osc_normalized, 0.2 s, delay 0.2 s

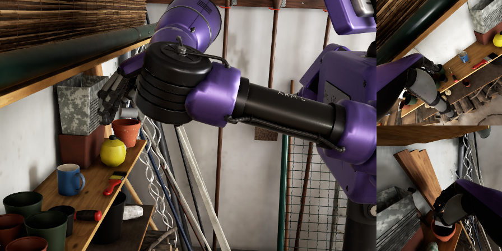R 885 -871 243, 68 9 -73, 27 -95 14, 15, tips 26 61 217, 42 102 219, 11 102 218, -18 74 98, -39 73 89. L 661 -66 348, 0 0 -100, -100 0 0, 168, tips 26 18 216, 37 -182 218, 7 -183 219, -22 -184 213, -49 -181 180. Camera 446 1186 657, 6 -97 -25, -100 -7 3

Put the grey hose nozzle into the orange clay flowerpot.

[0.004, -0.002, 0.003, 0.000, 0.000, 0.000, 1.00, 0.000, 0.000, 0.000, 0.000, 0.000, 0.000, 0.000, 0.000, 0.000, 0.000, 0.000, 0.000, 0.000, 0.000, 0.000, 0.001, 0.000, 0.000, 0.000, 0.000, 0.000, -1.00, 0.000, 0.000, 0.000, 0.000, 0.000, 0.000, 0.000, 0.000, 0.000, 0.000, 0.000, 0.000, 0.000, 0.000, 0.000]
